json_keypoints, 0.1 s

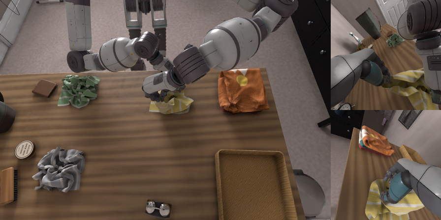R 497 187 848, 1 0 -100, 54 84 1, 42, tips 21 27 153, 30 89 155, 6 89 155. L 647 128 988, -1 1 -100, 0 100 1, 0, tips 21 -48 154, 30 -63 155, 11 -63 156. Base. Camera 1000 196 1641, -41 -6 -91, -1 100 -6
{"right": {"points": [495.6, 187.3, 967.8, 480.2, 161.4, 847.6, 513.7, 213.4, 848.0], "thumb": [21.2, 27.0, 153.3], "index": [29.9, 89.1, 154.9], "middle": [5.7, 89.3, 154.8]}, "left": {"points": [648.0, 127.0, 1108.2, 646.8, 138.3, 988.3, 646.9, 118.3, 988.1], "thumb": [21.1, -48.1, 154.0], "index": [30.3, -63.2, 154.5], "middle": [11.0, -62.8, 155.7]}, "base": [0.0, 0.0, 0.000]}

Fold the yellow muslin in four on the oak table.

{"right": {"points": [501.9, 192.0, 965.8, 488.8, 163.5, 845.9, 516.3, 219.5, 845.8], "thumb": [21.0, 26.4, 153.3], "index": [29.9, 89.5, 154.9], "middle": [5.7, 89.3, 154.9]}, "left": {"points": [648.2, 127.1, 1108.1, 647.0, 138.3, 988.3, 647.1, 118.3, 988.1], "thumb": [26.0, -89.2, 134.3], "index": [28.1, -40.5, 142.7], "middle": [6.6, -48.3, 147.3]}}
